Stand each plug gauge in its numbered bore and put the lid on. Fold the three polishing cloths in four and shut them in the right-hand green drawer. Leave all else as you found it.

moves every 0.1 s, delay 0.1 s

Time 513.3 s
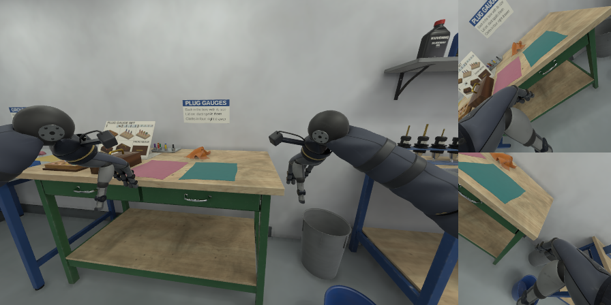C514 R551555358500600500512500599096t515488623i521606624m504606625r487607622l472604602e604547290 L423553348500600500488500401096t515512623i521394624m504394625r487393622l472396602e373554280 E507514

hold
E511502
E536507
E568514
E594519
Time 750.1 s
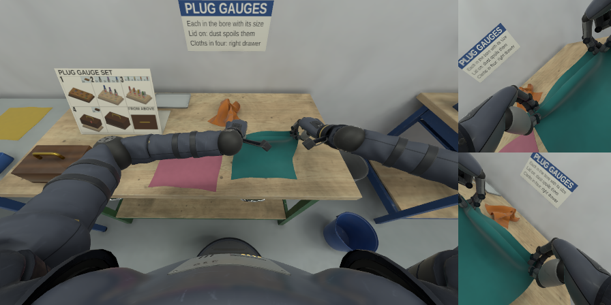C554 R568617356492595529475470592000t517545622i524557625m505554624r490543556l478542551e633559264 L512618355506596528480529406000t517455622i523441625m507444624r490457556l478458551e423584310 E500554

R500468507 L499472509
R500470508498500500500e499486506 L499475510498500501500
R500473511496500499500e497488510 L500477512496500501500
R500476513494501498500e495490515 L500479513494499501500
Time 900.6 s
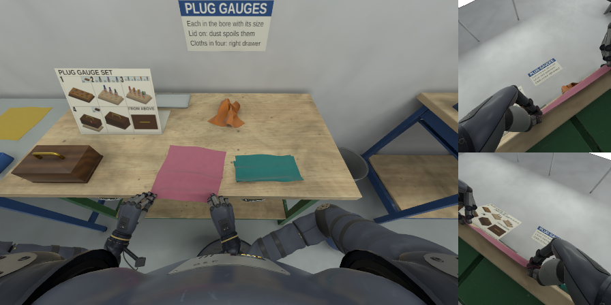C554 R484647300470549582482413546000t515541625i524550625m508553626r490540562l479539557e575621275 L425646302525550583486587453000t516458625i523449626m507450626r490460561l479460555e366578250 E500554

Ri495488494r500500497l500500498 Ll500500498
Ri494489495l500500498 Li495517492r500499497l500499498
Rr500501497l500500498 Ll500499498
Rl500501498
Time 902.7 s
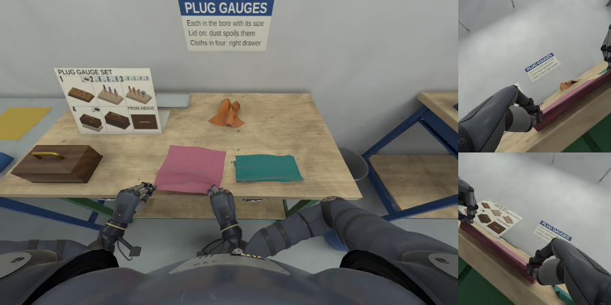C555 R484638305470560575483420557000t516542625i524549625m507552626r490543556l478541551e579617280 L426638308525560576486580442000t516459625i524450626m507450626r490457556l478458551e363566246 E500554

R501482514492500500500 L502482515492500500500t502472487i494515494m498514492
R501484514491501501500e503490511 L501484516491501500500t499479491i494509496m499508495r500500499
R502484515489501501500 L501484517489501500500t498483494i495507497m499506497
R502482517488501500500 L501483518488501500500i495507497
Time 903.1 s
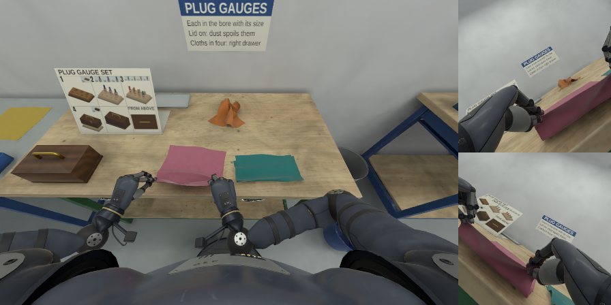C554 R485631311470568567483427566000t516542625i524549625m507551626r490543556l478541551e582613284 L427630315525569568485572432000t518459625i527452625m507453625r490457557l478458551e361558242 E500554

R502482517488501500500 L502482519488501500500t499481493i495508497
R503483517488502500500 L502482520488501500500t500478491i495510496m500508495
R503484518488502500500 L502484521488502500500t500475490i495512495m500509495
R503485518488502500500e500487514 L502486521488502500500t501473488i496514494m499510494
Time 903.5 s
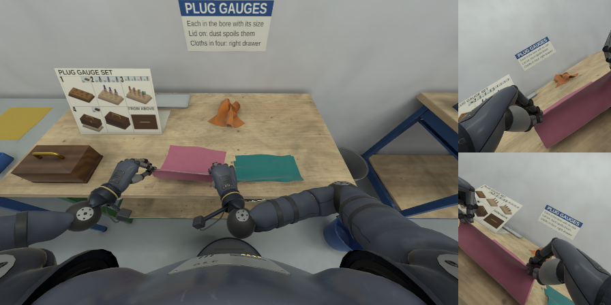C554 R486625318471579554485440579000t516542625i525550625m507551626r490543556l478541551e583609289 L428624322526580554484559421000t517459625i524450626m506453625r490457556l478458551e361551238 E500554

R502488517489501500500 L502489519488501500500t500470486i495516493m497512493
R502492516489501500500 L502492518489501501500t501468484i494517492m497513492
R502494515489501501500 L502494517490501501500t499472488i493512495m499511494
R502496516490501501500 L502496518490501500500t498480492i494508496m499506496
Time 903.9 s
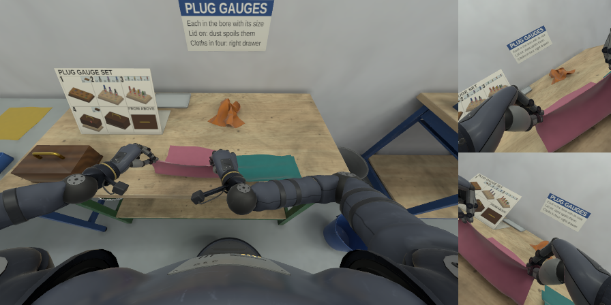C554 R487620325472587541486455588000t516542625i525550625m507552626r490543556l478541551e583604294 L428619330527588539482544412000t519459625i527452625m506454625r490457556l478458551e361551239 E500554

R503499518490501500500 L502499519490501500500t498483494i495507497m499505497
R503502520490502500500 L502503522489501501500
R503505521489502501500e501491507 L502506523488501501500i496508497
R502509521488502501500 L502509523488502501500
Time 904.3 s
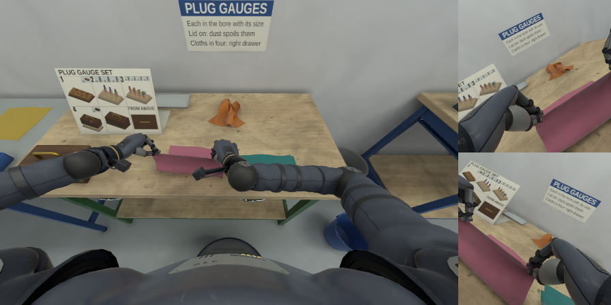C554 R488620332472592527488468594000t516542624i525550625m507552626r490543556l478541551e584601297 L429619338527593525480531407000t518459625i525451625m505455624r490457556l478458551e361555246 E500554

R503510521489502501500 L503511522488502501500
R502510518490501501500 L503511520489502501500
R502510516491501501500 L502510518491501501500i497510496e508505527
R502507513493501501500 L501508513493501501500
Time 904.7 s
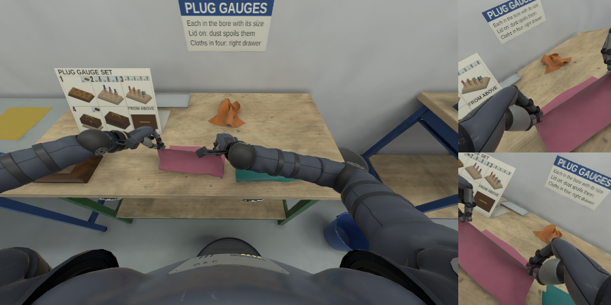C554 R488624340471595513491484598000t516543624i525550625m507552626r490543556l478541551e584598298 L430623347526596508477514404000t517458625i524450626m505454624r490457556l478458551e364560258 E500554

R501505508495501501500 L501504508496501500500
R501502504 L501502503498500500500
L500500501
hold
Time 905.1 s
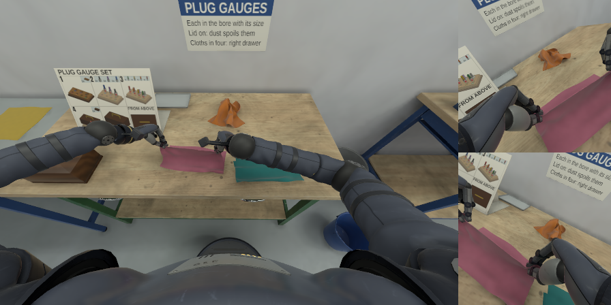C555 R489626343470595505492492599000t516543624i525550625m507552626r490543556l478541551e583598299 L431626351526597500476507403000t518458625i525449626m505454624r490457556l478458551e366561264 E500554

L500500500
hold
hold
R501502501 L500502502
R501505504 L501505504
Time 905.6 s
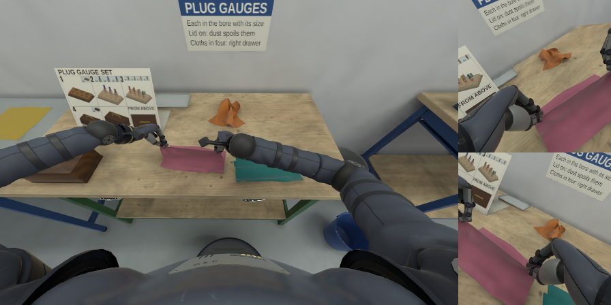C554 R489626344470595506492492599000t516543624i525550625m507552626r490543556l478541551e583598299 L431626351526597501476507403000t518458625i525449626m505454624r490457556l478458551e366561264 E500554

R501508507 L501508508
R502510510 L502511511
R502512511 L502513513
R502513512 L502513513
